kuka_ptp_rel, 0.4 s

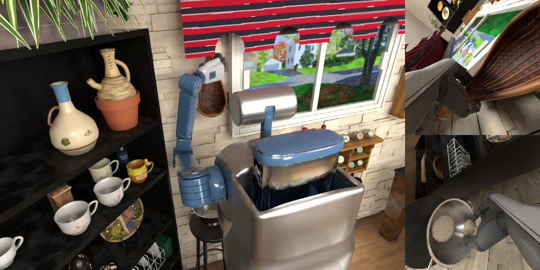R joints 37 30 -66 128 34 -69 -17, 509 69 880, 41 -1 -91, 0 100 -1, 30, tips 21 31 177, 22 102 178, 9 63 91, -14 61 81, -31 59 73. L joints 68 -3 -11 128 37 -89 -78, 652 6 1621, 97 -15 16, 15 99 -1, 45, tips 18 -30 176, 30 -98 178, 6 -94 177, -18 -94 173, -40 -94 155. Torso joints 430. Camera -627 396 1904, 86 -22 -46, -27 -96 -6

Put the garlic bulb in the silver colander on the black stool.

R: PTP_REL {A1 -1.22, A2 -0.25, A3 -0.89, A4 -1.50, A5 -1.56, A6 1.72, A7 -0.50}
R: GRIP(15.0)
L: GRIP(29.5)
